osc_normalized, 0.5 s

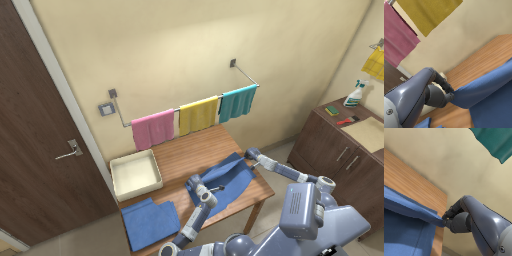R 620 -258 888, 42 0 -91, 91 0 42, 0, tips 15 42 125, 22 54 127, 3 50 125, -12 47 121, -28 49 110. L 556 171 954, 43 0 -90, -90 0 -43, 0, tips 16 -36 125, 21 -51 126, 9 -51 126, -12 -47 122, -28 -49 109. Base. Camera -81 491 2159, 63 -30 -72, -43 -90 0

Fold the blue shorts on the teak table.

[-0.132, -0.001, -0.121, 0.003, -0.043, -0.002, 1.00, 0.000, 0.000, 0.000, 0.000, 0.000, 0.000, 0.000, 0.000, 0.000, 0.000, 0.000, 0.000, 0.000, 0.000, 0.000, -0.254, 0.001, -0.246, -0.008, -0.033, 0.001, 1.00, 0.000, 0.000, 0.000, 0.000, 0.000, 0.000, 0.000, 0.000, 0.000, 0.000, 0.000, 0.000, 0.000, 0.000, 0.000, 0.000, 0.000, 0.000]
